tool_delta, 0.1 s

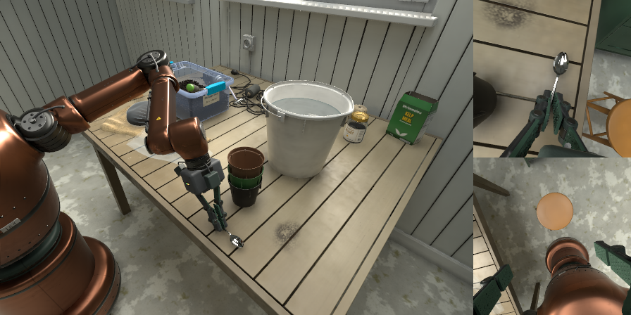R -437 216 247, 0 100 0, -69 0 -72, 138. L -44 580 449, 26 93 -27, -73 1 -69, 7. Camera 602, 0 61 79, 100 -1 0

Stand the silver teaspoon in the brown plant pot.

L508500482500500500493
